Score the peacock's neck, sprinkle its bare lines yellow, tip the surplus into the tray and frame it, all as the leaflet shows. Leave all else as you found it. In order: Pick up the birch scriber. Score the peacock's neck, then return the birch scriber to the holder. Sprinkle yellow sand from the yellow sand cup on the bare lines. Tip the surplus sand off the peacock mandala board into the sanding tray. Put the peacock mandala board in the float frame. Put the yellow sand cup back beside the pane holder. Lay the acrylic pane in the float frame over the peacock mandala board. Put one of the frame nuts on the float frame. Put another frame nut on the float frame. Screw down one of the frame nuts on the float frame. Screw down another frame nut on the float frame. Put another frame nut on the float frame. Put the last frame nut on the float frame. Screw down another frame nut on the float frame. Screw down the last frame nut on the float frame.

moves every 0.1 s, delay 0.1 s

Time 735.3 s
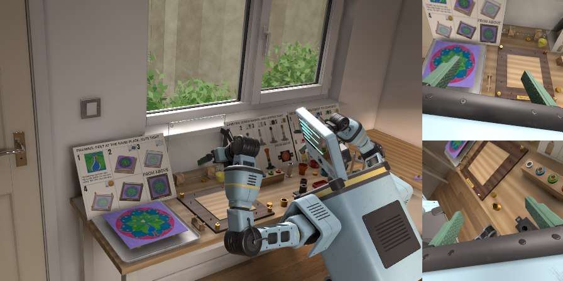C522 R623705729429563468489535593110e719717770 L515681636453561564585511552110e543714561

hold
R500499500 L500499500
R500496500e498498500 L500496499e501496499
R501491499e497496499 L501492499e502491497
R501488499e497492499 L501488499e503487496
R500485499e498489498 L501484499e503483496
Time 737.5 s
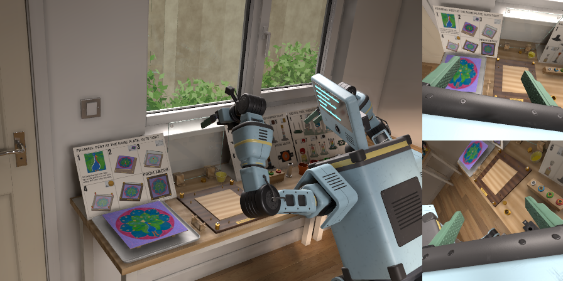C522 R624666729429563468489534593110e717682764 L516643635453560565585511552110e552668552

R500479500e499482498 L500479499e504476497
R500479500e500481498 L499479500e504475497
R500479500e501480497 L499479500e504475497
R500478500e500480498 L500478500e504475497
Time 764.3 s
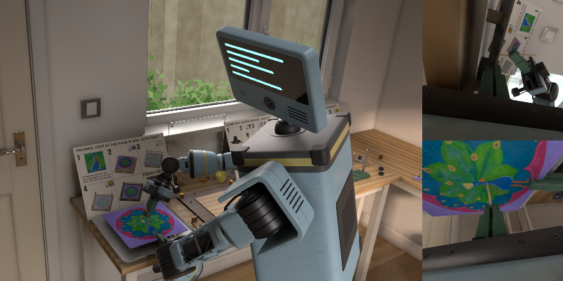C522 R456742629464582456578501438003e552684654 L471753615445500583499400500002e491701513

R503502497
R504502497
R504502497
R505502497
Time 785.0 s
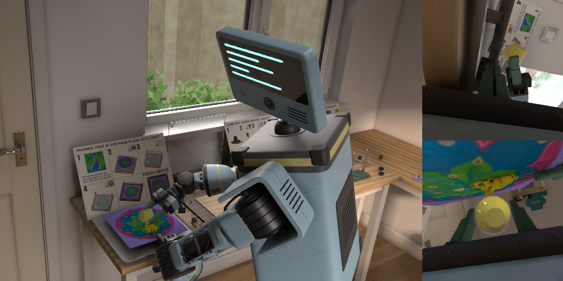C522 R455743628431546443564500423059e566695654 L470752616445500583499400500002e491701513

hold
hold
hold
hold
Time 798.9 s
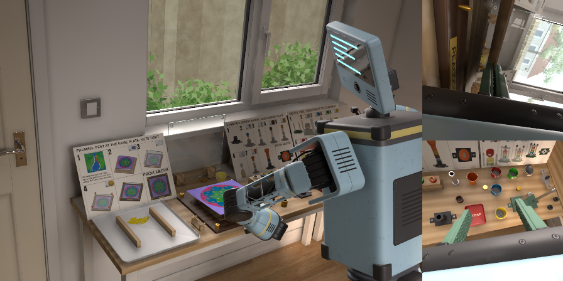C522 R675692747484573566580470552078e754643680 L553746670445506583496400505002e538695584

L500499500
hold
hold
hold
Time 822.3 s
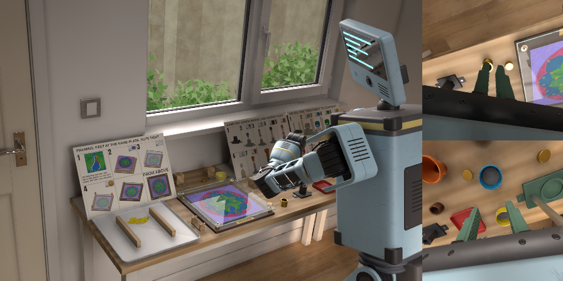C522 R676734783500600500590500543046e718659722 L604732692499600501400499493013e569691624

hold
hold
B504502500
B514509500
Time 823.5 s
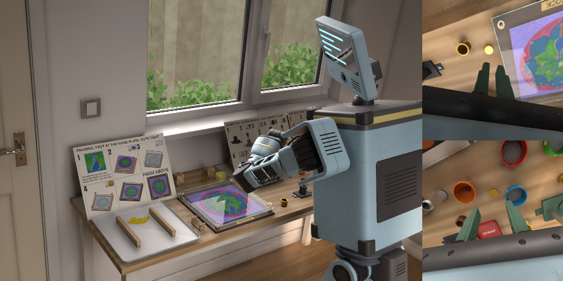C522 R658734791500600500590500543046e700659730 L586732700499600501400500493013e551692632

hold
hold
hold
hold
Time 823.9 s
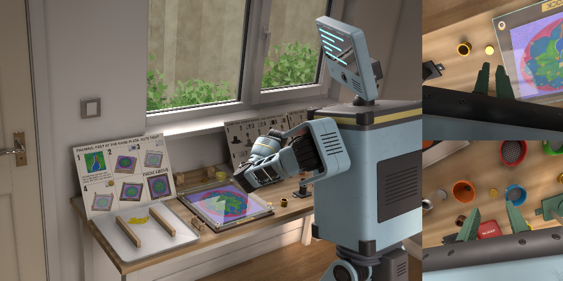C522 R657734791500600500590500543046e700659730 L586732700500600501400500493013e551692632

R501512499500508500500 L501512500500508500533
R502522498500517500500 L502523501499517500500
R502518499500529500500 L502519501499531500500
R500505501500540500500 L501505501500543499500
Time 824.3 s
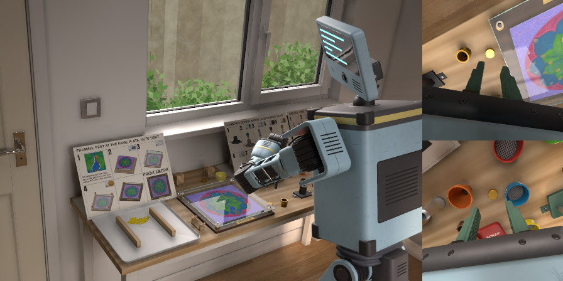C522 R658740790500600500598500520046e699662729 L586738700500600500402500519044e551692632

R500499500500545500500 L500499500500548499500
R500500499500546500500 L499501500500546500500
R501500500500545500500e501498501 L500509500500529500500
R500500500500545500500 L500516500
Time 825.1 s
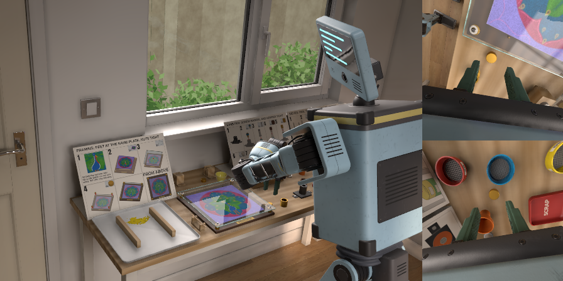C522 R658741790500600500550500414046e699663729 L586743700500600500431500572046e549689633

R500512500
hold
hold
hold
hold
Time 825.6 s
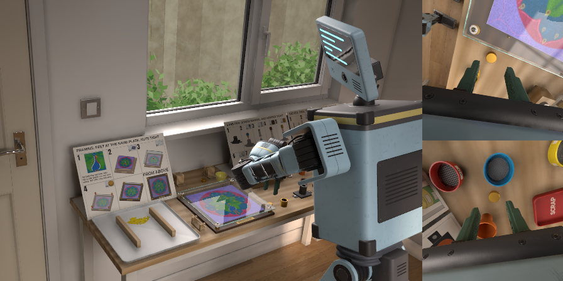C522 R658744790500600500549500413046e697665729 L586743700500600500431500572046e549689633

hold
L501500500
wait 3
R500516499 L502516501
R500531497 L503531502
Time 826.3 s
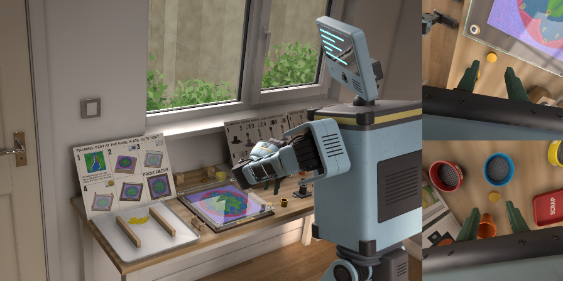C522 R658746790500600501549501413046e696666728 L587745700500600500431500572046e550690633

R500535497 L503535501
R499527500 L502529501
R499522499 L501524501
R500518499 L501519500
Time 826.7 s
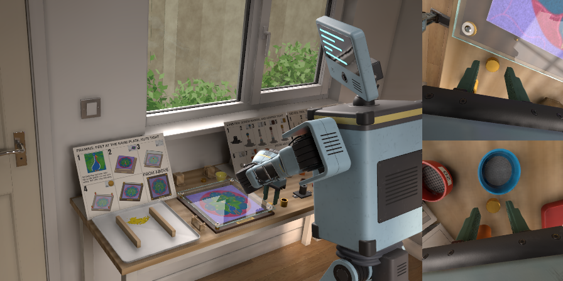C522 R658759789500600500549500413046e688673725 L588758701500600500431500572046e554694632

R501510500500500500500 L500510500
R500504500
hold
hold
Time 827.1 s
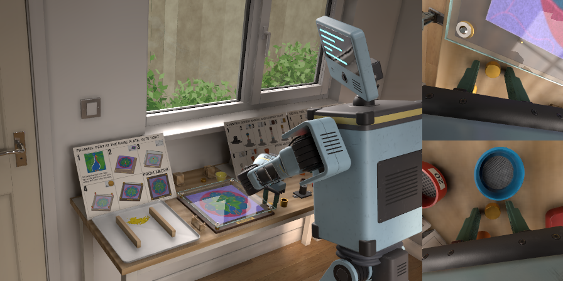C522 R658762790500600500549500413046e684675724 L588761701500600500431500572046e555694632

R500500500500500500460 L500500500500500500460
R500500500500500500460 L500500500500500500460
R500500500500500500460 L500500500500500500461
R500500500500500500469
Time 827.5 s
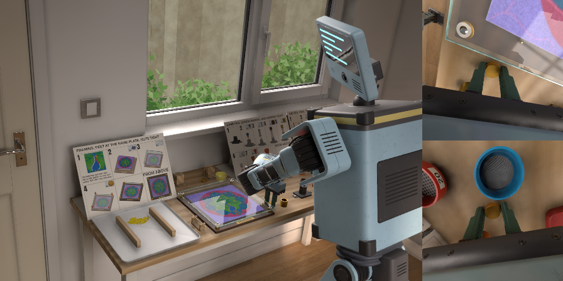C522 R658762790500600500549500413025e684675724 L588761701500600500431500572025e555694632

hold
hold
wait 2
R500485501 L500485500e493493502
R500470501e532480511 L500470500
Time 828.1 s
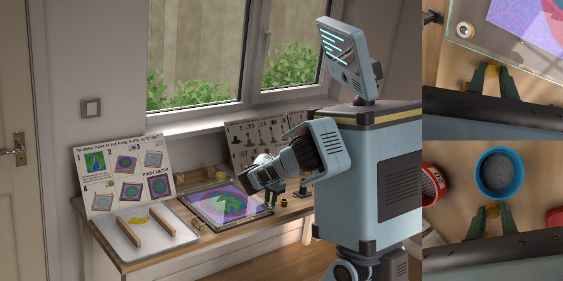C522 R658760789500600500550500413025e687673725 L588759701500600500431500572024e554694632

R501458501e535473511 L499459501
R501456498e530474508 L500456499
R496454493500495500500e528475506 L495454496500495500500
R491457485500487500500e526477503 L487459489500487500500
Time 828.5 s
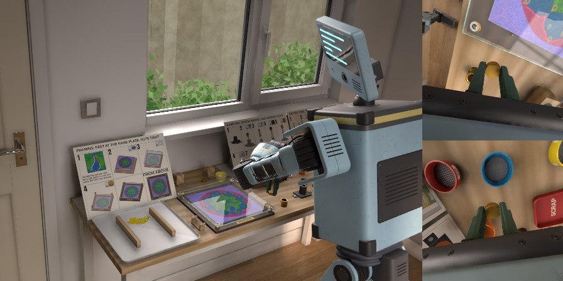C522 R658741789500600500552501414025e701662729 L587740700500600501429499570024e548688633

R484472472500483500500e522485501 L476474478500483499500
R477487462500482500500e516492500 L466488470500482500500
R473499455499481499500 L461499465499482500500
R472500454499481500500 L459500465499481500500
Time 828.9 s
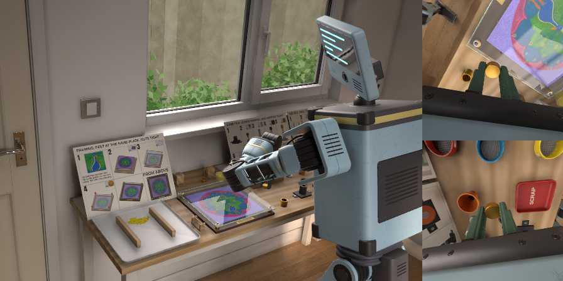C522 R649734774500600501573500431025e708658729 L574733689500600501413500549024e537689621

R472499454500482500500 L460500465500481500500
R472500454500482500500 L460500464500482500500
R472500453499481500500 L460500464499482500500
R472500454499481500500e489500502 L460500465499482500500
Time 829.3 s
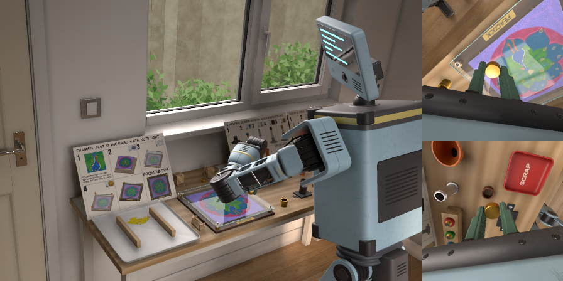C522 R637734753500600500589500454025e707659729 L557733673500600501403500523024e527689602

R472500455500482500500e485500502 L460501466500482500500
R472500455500482500500e483502502 L461501466500482500500
R472500453500482500500e479504501 L460500465500481500500
R473500454499482500500e477505501 L461500465499481500500
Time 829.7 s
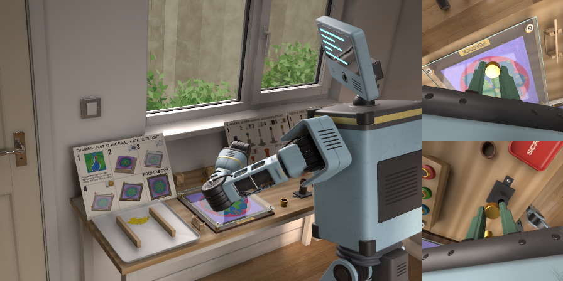C522 R625734733500600501598500479025e700660730 L540734658500600501400500496024e520686583

R473499455499482500500e474504500 L460499465500482500500
R473501455500482500500 L460501465500482500500
R472499454500481500500 L462503467500482500500
R473500454500481500500 L466509470499481500500
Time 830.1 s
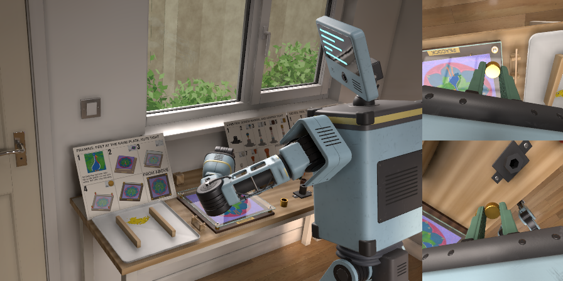C522 R615734716500600500600500503025e691661729 L525734645500600501404500472024e517680569

R472500454500482500500 L476509480499472501500
R472500454499482500500 L490504491500459501500
R473500455499482500500 L499501499500452501500
R473501455500482501500e460502487 L501500501500450500500
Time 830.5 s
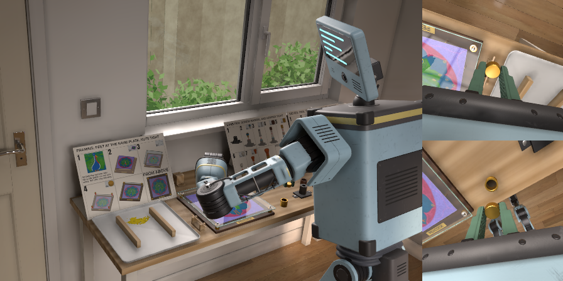C522 R602734694501600500594500534025e671665725 L517737638500600500436500423024e518678560

R474504456500482501500 L500500500500449500500
R475509459500482500500 L500500499500449500500e503505499
R483509472500477500500 L501500500500449500500
R493504489500471500500 L500500501500450500500
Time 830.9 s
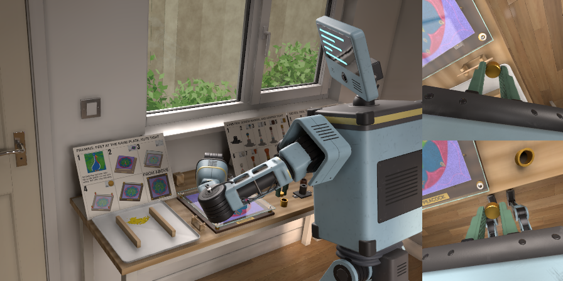C522 R592737677500600500580499560025e656667718 L517737638500600500506500400024e519681560

R499500499500468500500 L500509500500464500500
R501500500500468500500 L500522500500484501500
R500509500500477500500 L500521499
R499521500500490500500 L500510499500500500500
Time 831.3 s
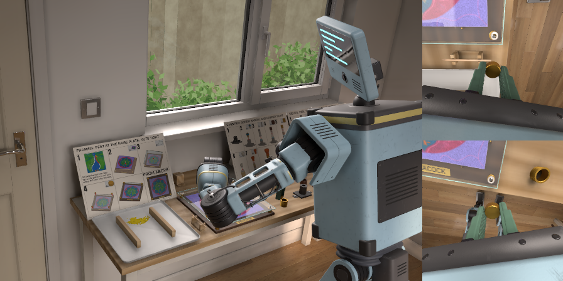C522 R592738677500600500548500588025e654665718 L517743637500600500538500407024e522685560

R500521500
hold
R500501500
hold
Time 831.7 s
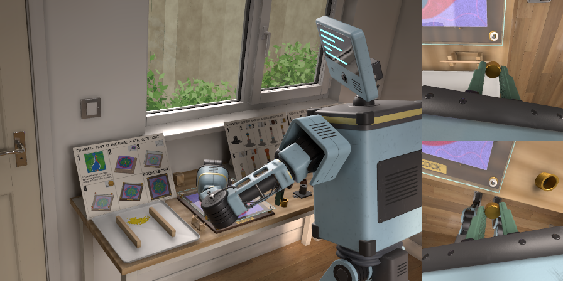C522 R592744677500600500546500589025e654668717 L517743637500600500538500407024e522685560

L500500500
R494504506 L508503505
R486509514 L518508512
R484513516 L523513516
R486515513 L520514514
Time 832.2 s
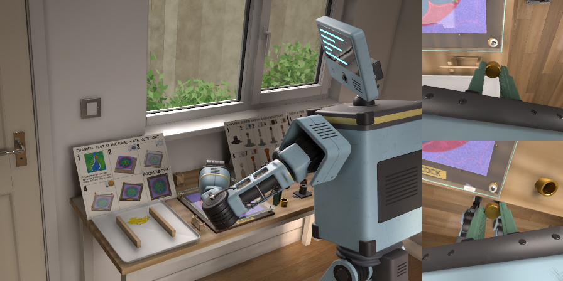C522 R588747681500600500546500589025e652669715 L522746641500600500537500407024e524690564

R492515507 L514514508
R497512503 L506513503
R499507500 L501509500
L500504500
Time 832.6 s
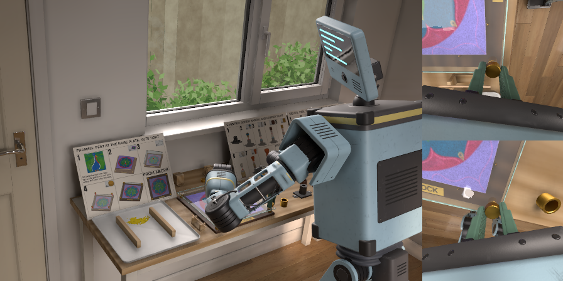C522 R585752683500600500546500589025e651672713 L527752644500600500537500407025e526693566

hold
hold
R500502500500522500500 L499502500500521500500
R500502500500544500500e503507498 L499502500500543500500
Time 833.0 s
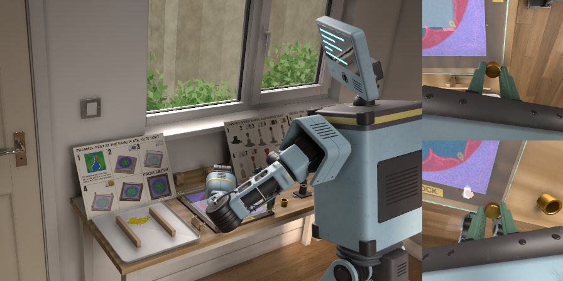C522 R585752683500600500557500582025e652672713 L527752644500600501526501404024e526692566

R500501500500553500500 L499502500500552500500
R500501500500554500500 L499502500500553500500
R500501500500554500500 L499502500500553500500
R500501500500555501500 L499501500500553500500e491487503
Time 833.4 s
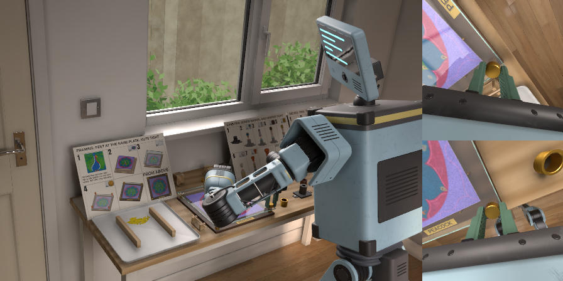C522 R585752683500600500598500519025e653677711 L527752644500600500452500412024e522688567

R500501500500555501500 L499501500500553500500
R500501500499554500500e505511497 L500501500500553500500
R501501500499555500500 L500501500500553500500
R501501500500555500500 L500501500500553499500
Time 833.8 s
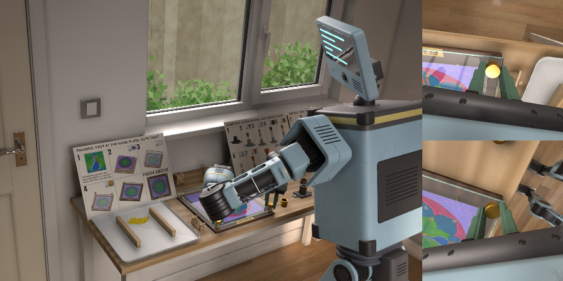C522 R585752683500600500582500443025e655682710 L527752644500600500404500471024e519683568

R501501501500554500500 L499501500500553499500
R501501500500554501500 L499501500500553500500
R501500500500554501500e505512493 L499501500500553500500
R501500500500555500500 L499501500500553500500
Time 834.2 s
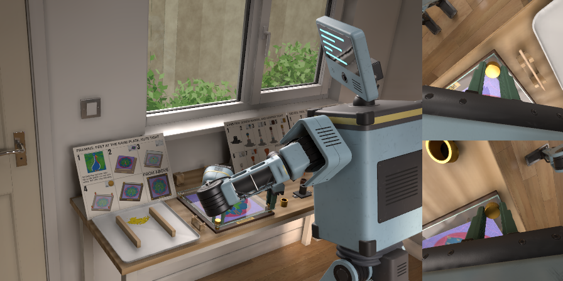C522 R585752683500600500517500401025e657688707 L527752644500600500411500547024e517680569

R501500500499555500500 L499501500500553500500
R501500500499554500500 L499501500500552500500
R501500500499554500500e504513490 L499500500500552499500
R501500500500554500500 L499500500500553499500
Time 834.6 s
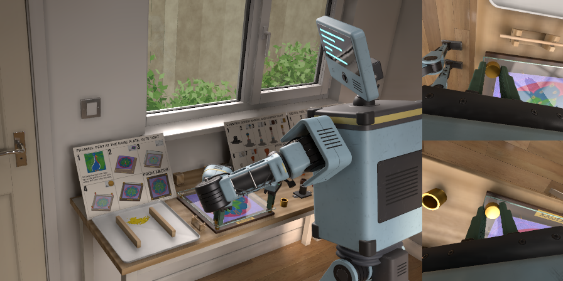C522 R585752683500600500441500419025e659694702 L527752644500600500470500595024e515677570

R501500500500553500500 L499500500500552500500e495490503
R501500500499554500500 L499500500500552500500
R501500501499555500500 L499500500500553500500
R501500501500554500500e503514485 L499500500500553500500
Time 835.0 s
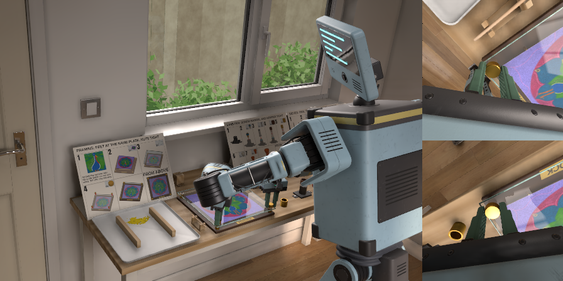C522 R585752683500600500401500485025e661700696 L527752644500600500545500589024e514674571

R501500501500554500500 L498500500500553500500
R501500501500554501500 L498500500500552500500
R501500501500554500500e502513481 L498500500500553500500
R501500501500550500500 L498500500500549500500
